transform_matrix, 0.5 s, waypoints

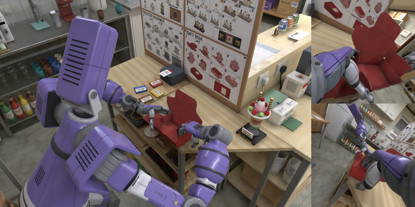R 458 -139 942, 0 29 -96, 1 96 29, 60, tips 15 9 124, 24 85 125, 6 84 125, -10 40 66. L 476 55 887, -4 -90 -44, -100 2 5, 96, tips 12 25 115, 21 -120 114, 4 -120 115, -13 -118 115. Base. Camera -54 -660 1800, 42 62 -66, 80 -60 -6
right matrix: -1.000 0.014 0.001 0.458 0.013 0.956 0.293 -0.139 0.003 0.293 -0.956 0.942; gripper: 0.060; thumb: 0.015 0.009 0.124; index: 0.024 0.085 0.125; middle: 0.006 0.084 0.125; ring: -0.010 0.040 0.066
left matrix: 0.039 -0.999 -0.039 0.476 -0.438 0.018 -0.899 0.055 0.898 0.052 -0.436 0.887; gripper: 0.096; thumb: 0.012 0.025 0.115; index: 0.021 -0.120 0.114; middle: 0.004 -0.120 0.115; ring: -0.013 -0.118 0.115
base: 0.000 0.000 0.000

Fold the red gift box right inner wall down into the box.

right matrix: -1.000 0.001 -0.001 0.461 0.001 0.957 0.290 -0.133 0.001 0.290 -0.957 0.943; index: 0.024 0.084 0.125
left matrix: 0.038 -0.999 -0.039 0.476 -0.438 0.019 -0.899 0.055 0.898 0.051 -0.436 0.887; thumb: 0.012 0.024 0.116; index: 0.022 -0.120 0.114; middle: 0.004 -0.121 0.115; ring: -0.013 -0.117 0.116
